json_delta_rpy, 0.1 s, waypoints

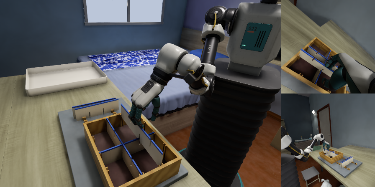R 560 -214 161, -8 4 -100, 90 -43 -9, 36, tips 15 21 124, 24 72 125, 6 72 125, -10 40 66, -21 40 59. Base. Camera 951 7 512, -74 -47 -48, -56 82 5

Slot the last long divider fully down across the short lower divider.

{"arm": {"position": {"x": -0.5, "y": -0.1, "z": -8.4}, "rotation": {"roll": 0.0, "pitch": 0.2, "yaw": 0.0}, "grip": 0.38, "thumb": {"thumb_x": 0.1, "thumb_y": 0.1, "thumb_z": 0.0}, "index": {"index_x": 0.2, "index_y": 1.1, "index_z": -0.2}, "middle": {"middle_x": -0.6, "middle_y": 0.7, "middle_z": -0.1}, "ring": {"ring_x": -0.1, "ring_y": 0.0, "ring_z": -0.7}, "little": {"little_x": -0.5, "little_y": 0.0, "little_z": -0.7}}, "base": {"forward": 0.0, "left": 0.3, "turn_left": 0.1}}
